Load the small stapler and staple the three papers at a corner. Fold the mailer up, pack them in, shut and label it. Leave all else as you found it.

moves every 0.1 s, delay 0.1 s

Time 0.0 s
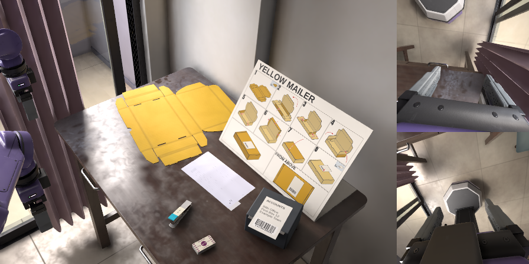C542 R404705401500600500554500416094e414635320 L374694490500600500446500584094e331625419

hold
R500499500 L500499500
R500495500e500495500 L500495500e500495500
R500490500e500490500 L500490500e500490500
R500484500e500483500 L500484500e500483500
R500479500e500478500 L500479500e500478500
R500473500e500474500 L500473500e500474500
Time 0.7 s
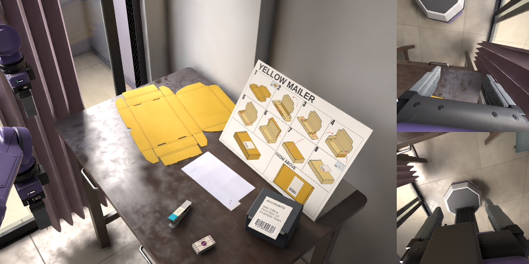C542 R404702401500600500554500416094e414632320 L374691490500600500446500584094e331623419

R500468500e499472499 L500468500e499472500
R500466500e498471499 L500466500e498472500
R500469500e498472499 L500469499e498472500
R500471500e499473500 L500471500e499473500
R500474500e500474500 L500474500e500474500
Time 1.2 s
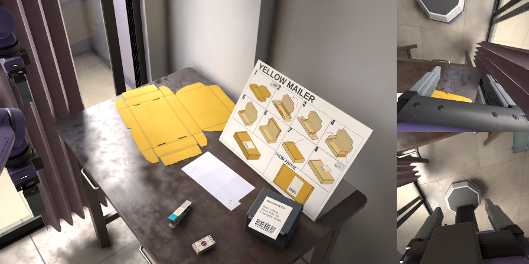C542 R404688402500600500554500416094e414618319 L374677490500600500446500584094e330609419

R500474500e500474500 L500474500e500474500
R500475500e500474500 L500475500e501474500
R499474499e500473500 L500473500e500473500
R499474499e500473500 L500474500e501473500
R500473500e500473500 L500473500e500473500
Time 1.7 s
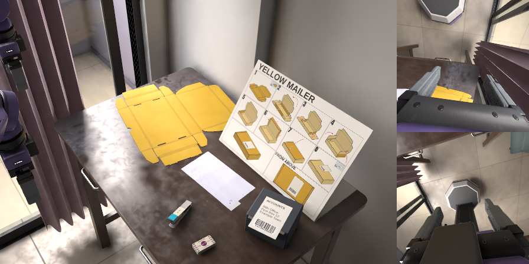C542 R404678401500600500554500416094e414610319 L374667490500600500446500584094e330601419

R500473500e500474500 L500474500e500473500
R500473500e500473500 L500473500e500473500
R500474500e501473500 L500474500e500473500
R500473500e500473500 L500473500e500473500
R500473500e500473500 L500473500e500473500
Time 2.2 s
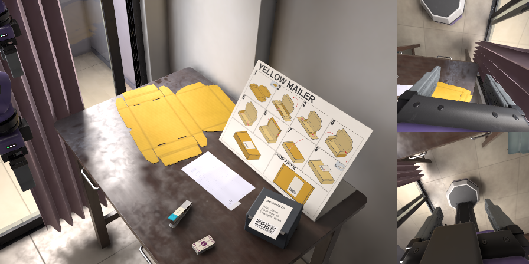C542 R404667401500600500554500416094e414598319 L374656490500600500446500584094e330589419

R500473500e500473500 L500473500e500473500
R500472500e500473500 L500472500e500473500
R500473500e500473500 L500473500e500473500
R500474500e500473500 L500474500e500473500
R500474500e500473500 L500474500e500473500
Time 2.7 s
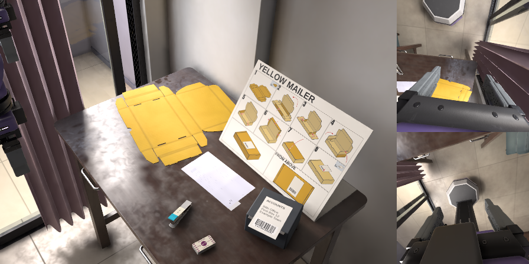C542 R404654402500600500554500416094e414585319 L374643490500600500446500584094e330576420

R500474500e500473500 L500474500e500473500
R500474500e501474500 L499474500e500473499
R500477500e501474501 L499477500e501474499
R500481500e502477501 L500481499e502476499
R500487500e502483501 L500487499e502483500
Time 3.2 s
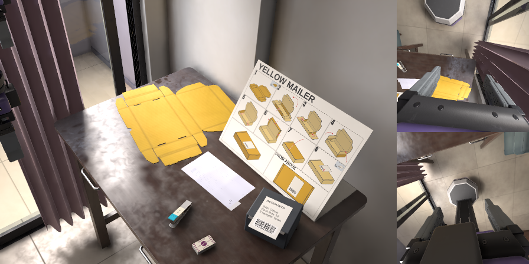C542 R404644401500600500554500416094e414574320 L374633490500600500446500584094e331565419

hold
R500497500 L500497500
hold
hold
B500500505
B500500519
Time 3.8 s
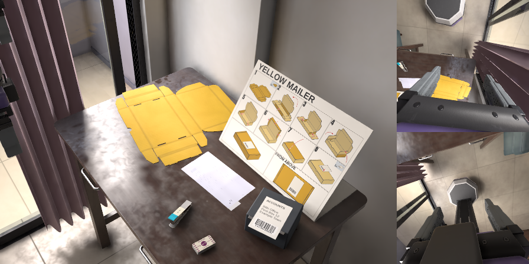C542 R404642402500600500554500416094e414572320 L374631490500600500446500584094e331562419

L499500501 B500500538
B500500551
R498500502 B500500554
L498500501 B500500545
B500500527
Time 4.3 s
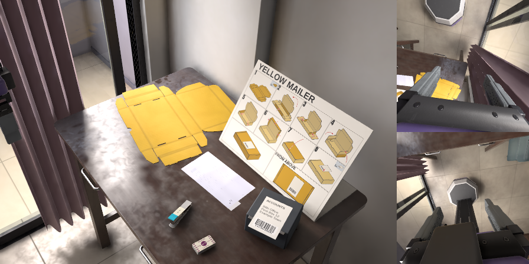C542 R399642412500600500565500424094e420572332 L357632496500600500435500576094e324562420

B503500509
L503499497 B513500499
R503500499 B527500498
B541500499
B552500499
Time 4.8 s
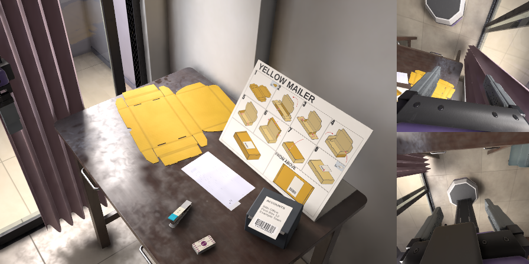C542 R401642419500600501568500427094e428572343 L355631501501600501432500573094e328562427

B560500499
L502500502 B563500500
B563500500
B559500499
B551500499
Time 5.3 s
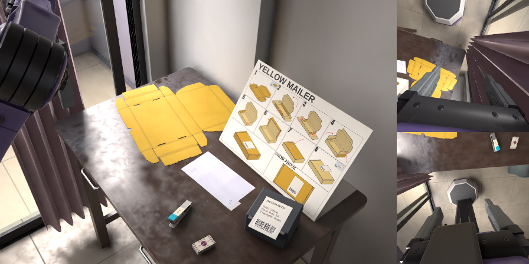C542 R425642441500600500568500427094e451572365 L379631524500600500432500573094e352562448

B540500500
B527500500
B513500500
hold
hold
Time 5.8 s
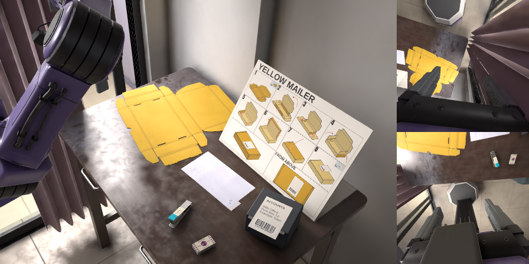C542 R437643453499600500568500427094e460572373 L391632535500600500432500573094e361562457

hold
hold
hold
R501500501
hold
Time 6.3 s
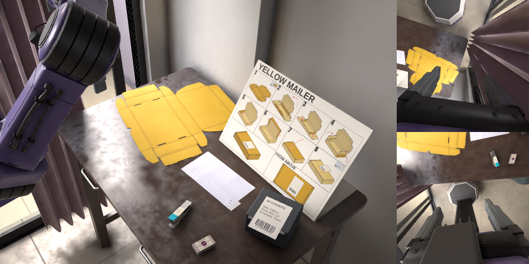C542 R436642452500600500568500427094e460572373 L391632534500600500432500573094e360562456

hold
L500501499
L504508500499499500500
L510522499496499499500e502501512
L518540495492497499500e504502524
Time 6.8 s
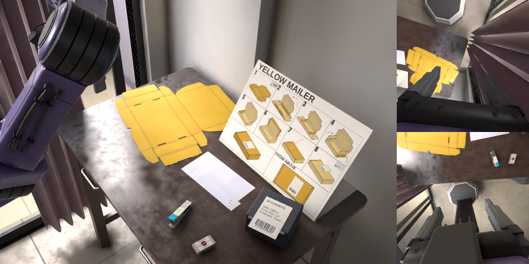C542 R436642452500600500568500427094e460572373 L390632534500600500432500573094e361563457

L525558489489496498500e505504535
L532576481485493497500e507508546
L536591470482491496500e508514555
L539601456478487496500e508521564
L539605441476483496500e507530571
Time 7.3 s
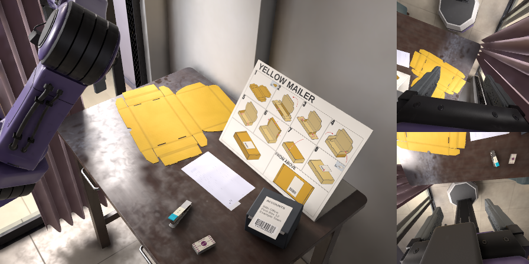C542 R436642452500600500568500427094e460572373 L403661527504598480426516565094e364567477

R500500500 L539602426474479496500e504539575
L538593414472475496500e499548577
L536579407471471497500e494557576
L535563408471466498500e487565572
L534546415471462500500e479571566
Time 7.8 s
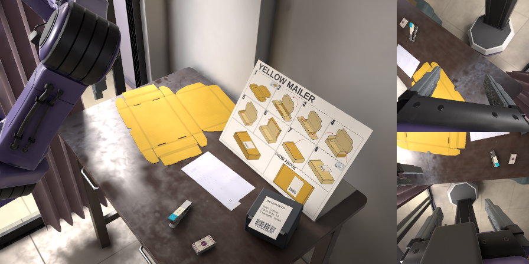C542 R436642452500600500568500427094e460572373 L417698498517585451413536533094e366582502

L532531428472459502500e471575558
L530518446473457504500e464575549
L526510465475456507500e457573540
L522506484478457508500e455567530
L516504500480458509500e453561521
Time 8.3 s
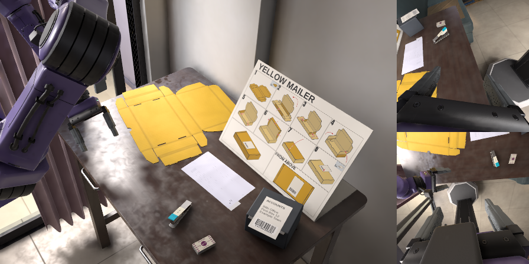C542 R436642452500600500568500427094e460572373 L430712469546564439411532467094e356611525

L511505512483461510500
L504506519486465510500e456545508
L500507523489470509500e461535504
L497507522492475508500e467528501
L497506519494482506500e475519500
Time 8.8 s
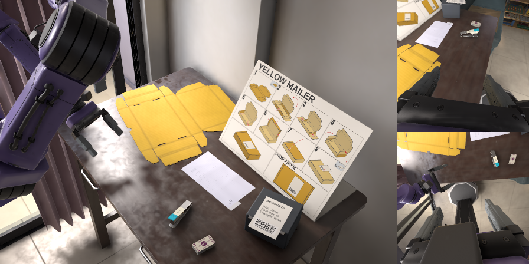C542 R436642452500600500568500427094e460572373 L434715473568560457443506418094e336634531

L497504512496489504500e485512499
Le491505500
hold
L500500500500499500500
hold
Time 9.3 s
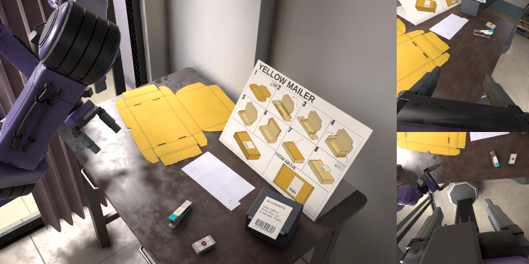C542 R436642452500600500568500427094e460572373 L433716478570562464454500411094e332637531

hold
R503503498500500500495 L500499500500500500460
R517516487500501500500 L500499500500500500460
R533532474500503500494 L500499500500500500460
R546544463500504500500e528525463 L501500500500500500460
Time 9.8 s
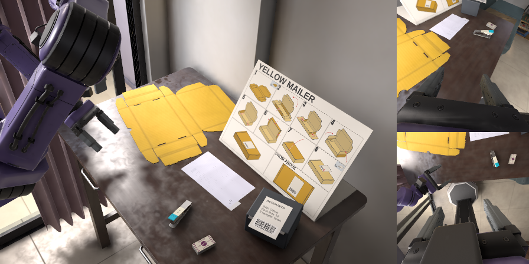C542 R437644451500600500568500426089e461572372 L433716478570562464454500411064e332637531

R551548458500505500495e530531459 L501500499500500500460
R552549458500504500500e528536457 L501500499500500500475
R551549458500504499494e523538457
R550550459500504499500e520541456
R551550459499505499495e516543456
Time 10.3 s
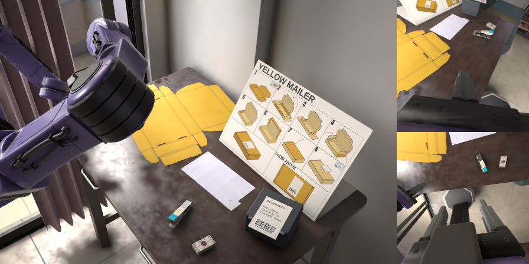C542 R457663435499600501563501422072e472585355 L433716477570562464455500411000e332637531

R552550458499505499500e512546457 L500500500
R553550458499505499495e507547458
R552550458500504499500e503551459
R552550459500504499500e499551461
R552550458500504499500e495550465
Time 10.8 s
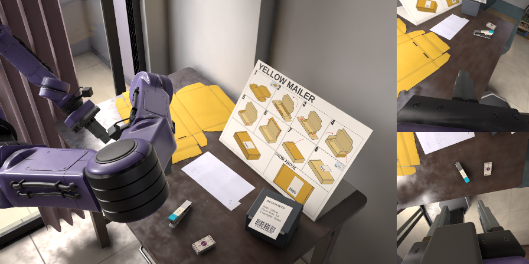C542 R478684417499600501558501419062e477605337 L433716478570562464455500411000e332637531

R552551458499505499500e493546471
R547555462499505499500e494536480
R541562467499504499497e500522495
R528570477499503499497e510505515
R517572487e517496528
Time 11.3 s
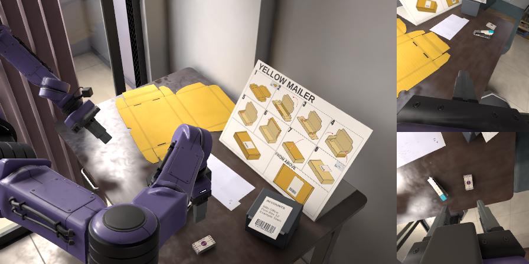C542 R498706401499600501553501415059e475622326 L433716477570562464455500411000e332637531

R507553496
R503529500
hold
hold
hold
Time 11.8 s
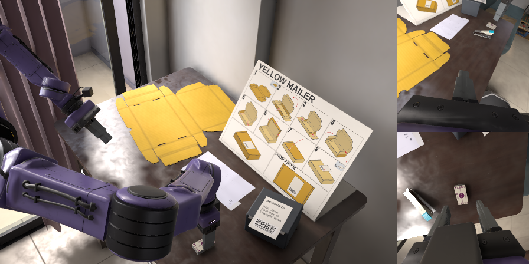C542 R502726398500600500552500414059e480621334 L433716478570562464455500411000e332637531

hold
hold
R500500500
hold
hold
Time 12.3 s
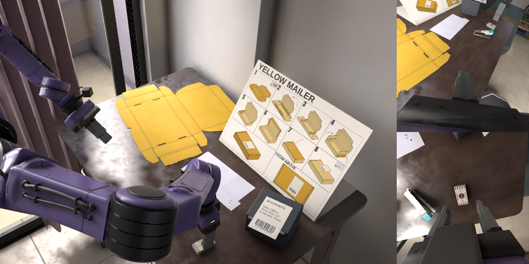C542 R502726398500600500552500414059e480621334 L433716478570562464455500411000e332637531

R500513501500500500493
R501526502500499500486
R501533502
R501530501
R500524501
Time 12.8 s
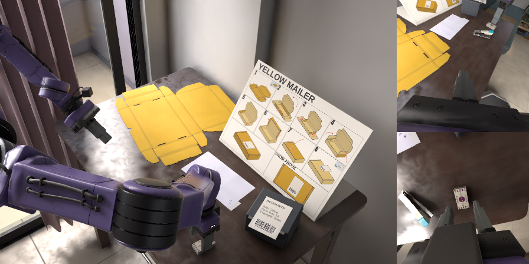C542 R502733399500600500552500415045e483621341 L433716478570562464455500411000e332637531

R500518500
R500511500
hold
hold
hold
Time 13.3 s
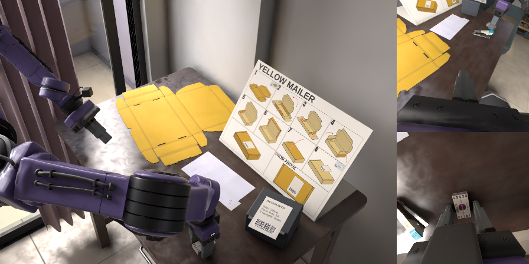C542 R502739399500600500552500415045e485623345 L433716478570562464455500411000e332637531

R500500500500500500481
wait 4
R499500500500500500497
hold
hold
hold
